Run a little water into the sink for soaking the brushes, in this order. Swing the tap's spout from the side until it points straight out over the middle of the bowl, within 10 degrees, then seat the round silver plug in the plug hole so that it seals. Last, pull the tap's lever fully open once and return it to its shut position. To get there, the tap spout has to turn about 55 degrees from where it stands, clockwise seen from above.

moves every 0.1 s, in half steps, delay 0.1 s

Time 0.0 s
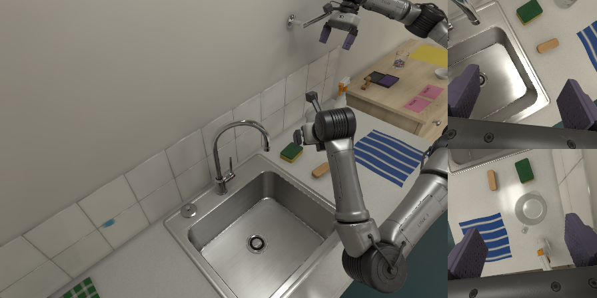C543 R591624511462587467442506581094e683618533 L551645407496579561600501505094e567663320

hold
R507510493498498503500
R516524482495498511500
R530540472491496518500
R540554464488494526500
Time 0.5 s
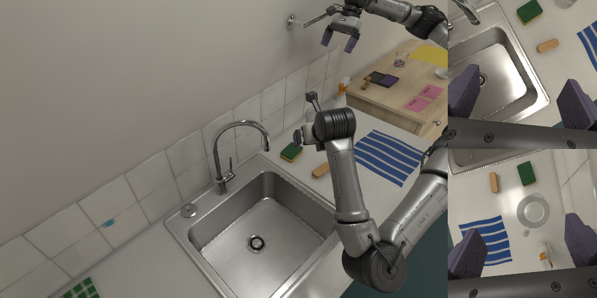C543 R594628508457582463440504580094e688623538 L551645407496579561600501505094e567663320

R544564461487492527500
R541568465487492525500
R531560477489492517500
R520546491494494510500
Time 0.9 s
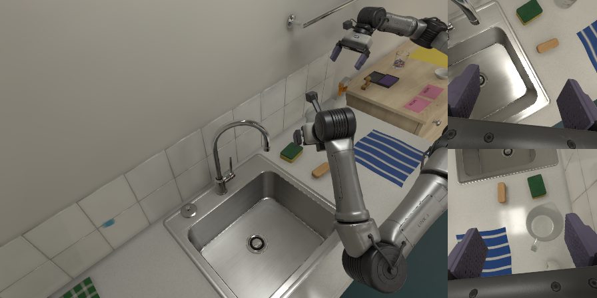C543 R603642501446571454435500576094e701638544 L551645407496579561600501505094e567663320

R509528496497496505500
R503514499
hold
hold
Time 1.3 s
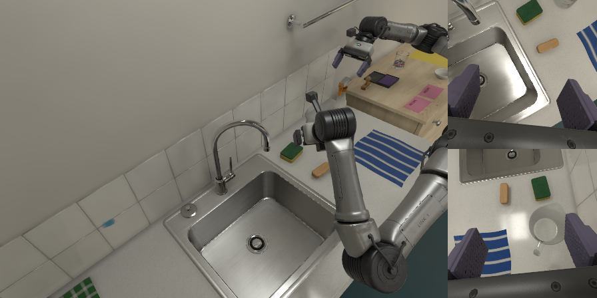C543 R604645501445569453434499575094e703642545 L551645407496579561600501505094e567663320

hold
R500496500 L500496500
R500486500e500484500 L500488500e500488500
R500474500e502470501 L500476500e500476500
R500462500e500462500 L500464500e500464500
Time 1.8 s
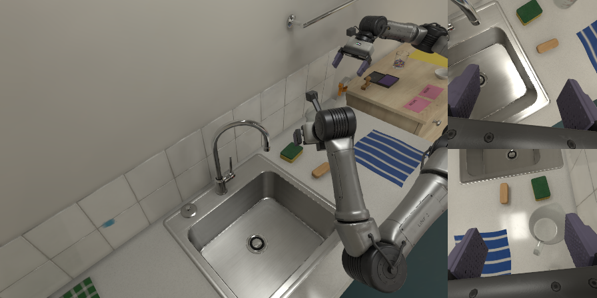C543 R604642501445569453434499575094e703639545 L551642407496579561600501505094e566660320

R500454500e498458499 L500454500e497454501
R500452500e498458499 L500452500e497454501
R500458500e500460500 L500458500e499458502
R500462500e500460500 L500460500e500460500
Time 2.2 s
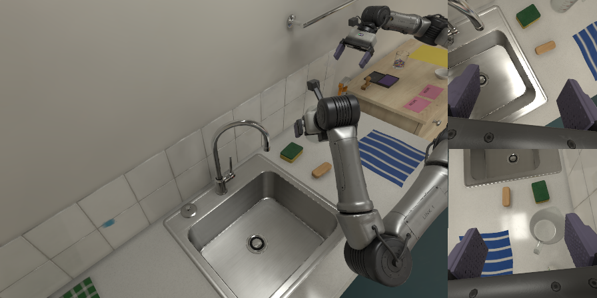C543 R604633501445569453434499575094e702630545 L551632407496579561600501505094e566651320

R500464500e500462500 L500464500e500462500
R500464500e500466500 L500464500e500466500
R500464500e500464500 L500464500e500464500
R500466500e500464500 L500464500e500464500
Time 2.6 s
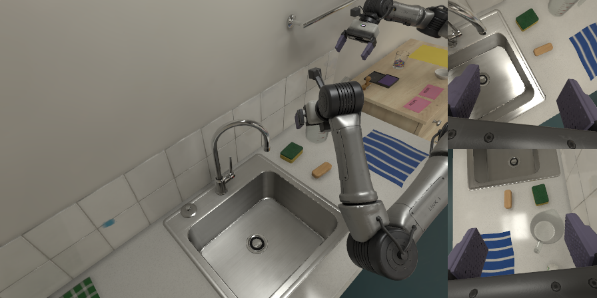C543 R604625501445569453434499575094e702622545 L551624407496579561600501505094e566643320

R500466500e500464500 L500466500e500466500
R500464500e500464500 L500464500e500464500
R500464500e500464500 L500464500e500464500
R500466500e500466500 L500466500e500466500
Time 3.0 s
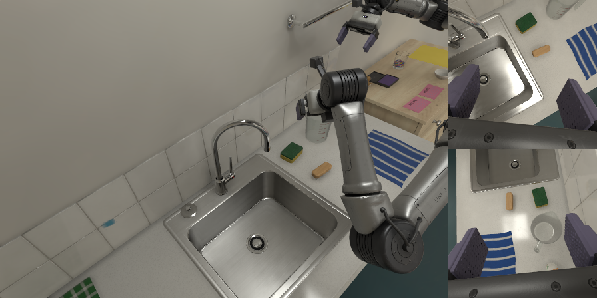C543 R604617501445569453434499575094e702614545 L551617407496579561600501505094e566635320

R500468500e500468500 L500468500e500468500
R500468500e500468500 L500468500e502468501
R500460500e500462500 L500460500e500462500
R500460500e500460500 L500460500e500460500
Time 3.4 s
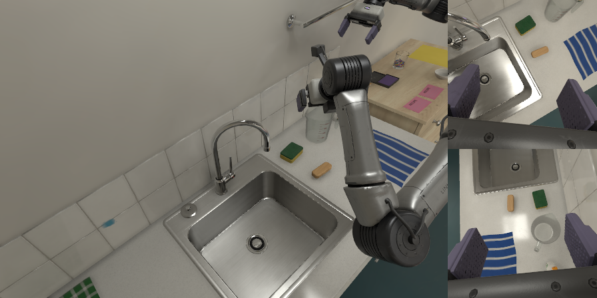C543 R604610501445569453434499575094e702607545 L551609407496579561600501505094e566628320

R500464500e500462500 L500464500e501462498
R500470500e502466501 L500470500e503468499
R500476500e502470501 L500476500e504474500
R500488500
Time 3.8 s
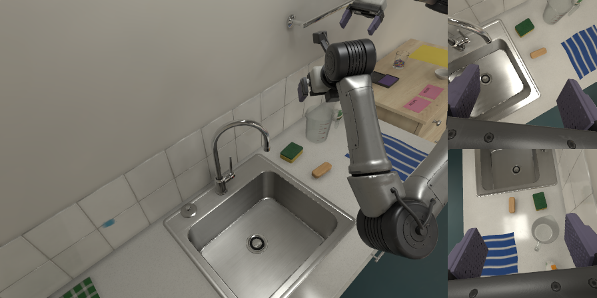C543 R604603501445569453434499575094e703600545 L551602407496579561600501505094e566621320

L500498500
hold
hold
hold
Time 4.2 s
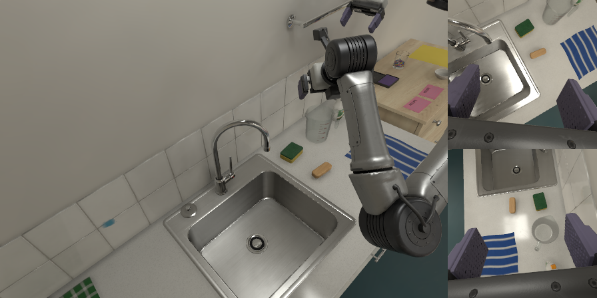C543 R604603501445569453434499575094e703599545 L551602407496579561600501505094e567620320

hold
B500503499
B500508497
B500515495
B500522493
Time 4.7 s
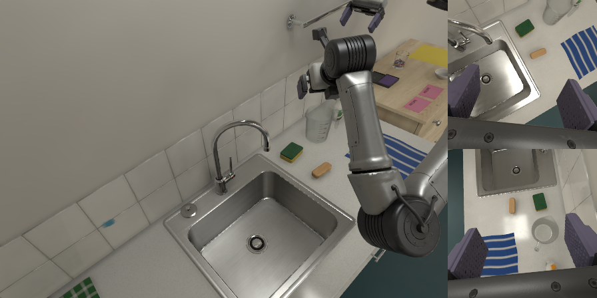C543 R602603499445569453435499576094e701599543 L549602406496579561600501504094e563620319

B500529490
B500535488
B499541486
B498547484
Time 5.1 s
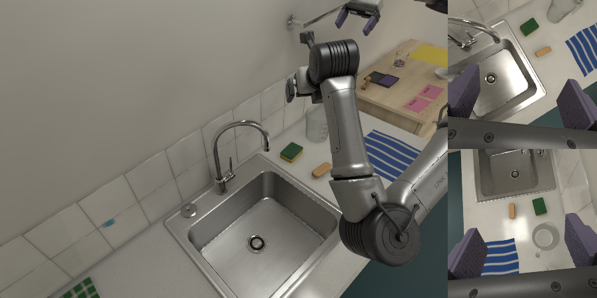C543 R594603493443569455437499578094e695599533 L538602402498579561600501501094e550620314

B498552482
B498557481
B496561479
B494565478
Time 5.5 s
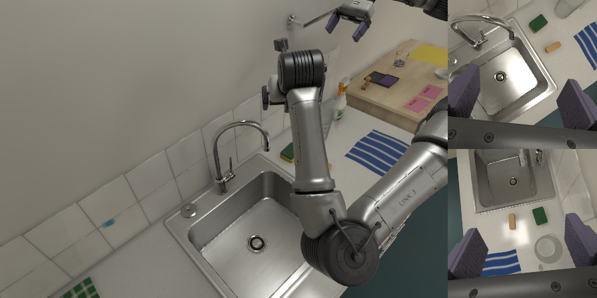C543 R583603484441569458441499581094e684599517 L522602396501579561600501496094e527620306

B494568477
B493570476
B490572475
B489573475
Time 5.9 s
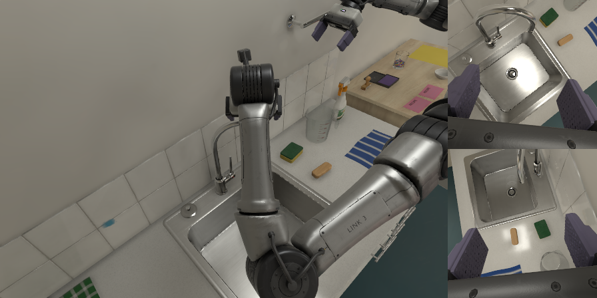C543 R568603470438569462447499585094e671599495 L501602386506579561599501489094e499620296

B488574475
R499498502 B486573475
B485572475
B485570475
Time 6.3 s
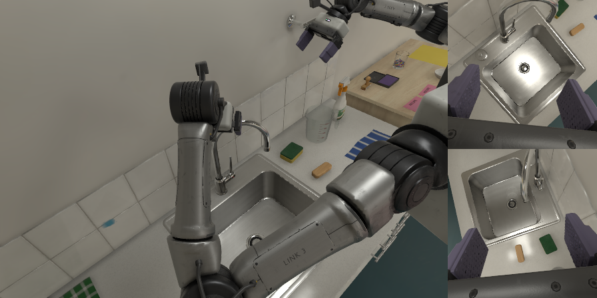C543 R552603454436569466453499588094e657599472 L479602376510579560598501482094e470620286

B483568476
B482565477
B483561478
B483557480
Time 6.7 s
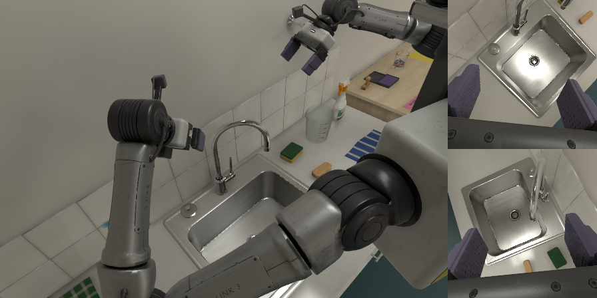C543 R537603439433569471460499591094e643599450 L459602366514579559597501475094e445620277

B483553481
B484548483
B486542485
B487536487
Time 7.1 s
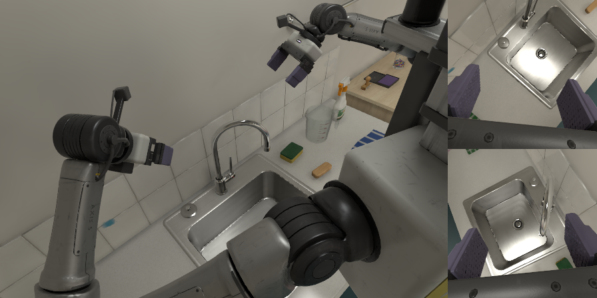C543 R526603428432569475465499594094e633599433 L443602359518579559595501470094e426620271

B488530489
B490524491
B493518493
B496512495
